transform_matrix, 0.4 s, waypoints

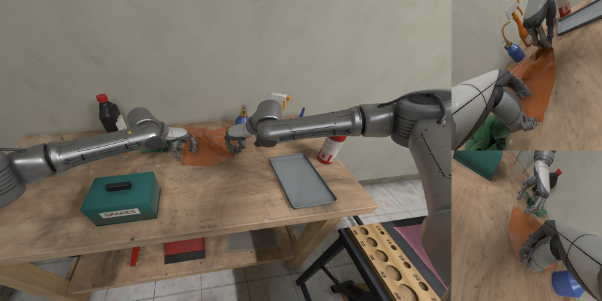R 685 -131 227, 15 -9 -98, 50 87 0, 0, tips 18 45 133, 25 58 135, 7 58 134, -11 47 60. L 713 81 211, 2 -2 -100, -61 79 -3, 50, tips 13 -17 134, 25 -84 136, 7 -84 135, -11 -43 71. Base. Head -8 42. Camera 140 -12 734, 73 -10 -67, -14 -99 0
right matrix: -0.854 0.498 0.151 0.685 0.490 0.867 -0.088 -0.131 -0.175 -0.001 -0.985 0.227; gripper: 0.000; thumb: 0.018 0.045 0.133; index: 0.025 0.058 0.135; middle: 0.007 0.058 0.134; ring: -0.011 0.047 0.060
left matrix: -0.792 -0.611 0.016 0.713 -0.611 0.791 -0.023 0.081 0.001 -0.028 -1.000 0.211; gripper: 0.050; thumb: 0.013 -0.017 0.134; index: 0.025 -0.084 0.136; middle: 0.007 -0.084 0.135; ring: -0.011 -0.043 0.071
base: 0.000 0.000 0.000
head: -0.138 0.734

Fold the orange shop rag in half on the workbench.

right matrix: -0.851 0.500 0.162 0.686 0.492 0.866 -0.090 -0.131 -0.185 0.003 -0.983 0.226; thumb: 0.018 0.056 0.128; index: 0.024 0.051 0.132; middle: 0.006 0.053 0.132
left matrix: -0.795 -0.606 0.028 0.717 -0.607 0.794 -0.032 0.076 -0.003 -0.042 -0.999 0.198; thumb: 0.014 -0.017 0.134
base: -0.001 0.000 0.000
